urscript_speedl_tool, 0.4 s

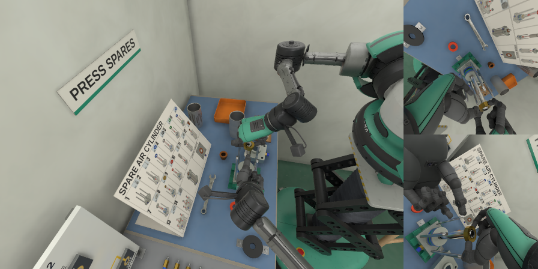R 103 519 405, 0 96 29, -100 0 -1, 18, tips 16 22 107, 17 67 108, 7 44 65, -10 42 58, -22 41 53. L 91 515 335, 26 5 97, 2 -100 4, 16, tips 15 -25 124, 15 -69 126, 7 -44 74, -10 -40 66, -21 -39 59. Base. Camera 729, -7 74 67, 100 10 0

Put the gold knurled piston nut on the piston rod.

speedl(in_tool([0.006, 0.000, 0.014, 0.00, 0.00, 0.00]), a=5) # right
rq_move(246) # right
set_thumb([0.000, 0.000, 0.000]) # right
set_index([0.000, 0.000, 0.000]) # right
set_middle([0.000, 0.000, 0.000]) # right
set_ring([0.000, 0.000, 0.000]) # right
set_little([0.000, 0.000, 0.000]) # right
speedl(in_tool([0.000, 0.000, 0.000, 0.00, 0.00, 0.00]), a=5) # left
rq_move(213) # left
set_thumb([0.000, 0.000, 0.000]) # left
set_index([0.000, 0.000, 0.000]) # left
set_middle([0.000, 0.000, 0.000]) # left
set_ring([0.000, 0.000, 0.000]) # left
set_little([0.000, 0.000, 0.000]) # left
set_base([0.000, 0.000, 0.000])
